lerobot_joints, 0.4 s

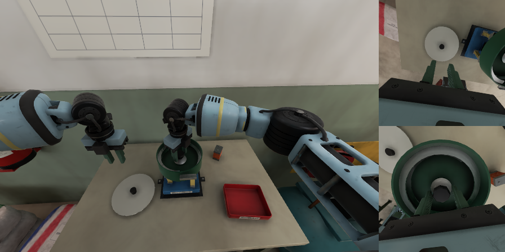R joints 101 7 -92 79 -90 88 -158, 475 20 206, 1 -1 -100, 77 -64 1, 47. L joints 113 52 -99 112 -83 88 -120, 422 245 252, 0 0 -100, 0 -100 0, 30. Torso joints 504. Base. Camera 118 -4 623, 80 -4 -60, -4 -100 0
{"right_j1.pos": 100.8, "right_j2.pos": 6.8, "right_j3.pos": -92.1, "right_j4.pos": 79.0, "right_j5.pos": -90.2, "right_j6.pos": 88.0, "right_j7.pos": -158.1, "right_grip.pos": 43, "left_j1.pos": 112.9, "left_j2.pos": 51.8, "left_j3.pos": -99.1, "left_j4.pos": 112.3, "left_j5.pos": -83.1, "left_j6.pos": 87.7, "left_j7.pos": -120.2, "left_grip.pos": 27, "t1.pos": 504.0, "forward.pos": 0.0, "left.pos": 0.0, "turn_left.pos": 0.0}

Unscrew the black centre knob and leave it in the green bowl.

{"right_j1.pos": 101.7, "right_j2.pos": 6.6, "right_j3.pos": -93.3, "right_j4.pos": 78.7, "right_j5.pos": -89.1, "right_j6.pos": 87.4, "right_j7.pos": -134.6, "right_grip.pos": 43, "left_j1.pos": 112.9, "left_j2.pos": 51.8, "left_j3.pos": -99.1, "left_j4.pos": 112.3, "left_j5.pos": -83.1, "left_j6.pos": 87.7, "left_j7.pos": -120.2, "left_grip.pos": 27, "t1.pos": 504.1, "forward.pos": -0.1, "left.pos": 0.1, "turn_left.pos": 0.0}
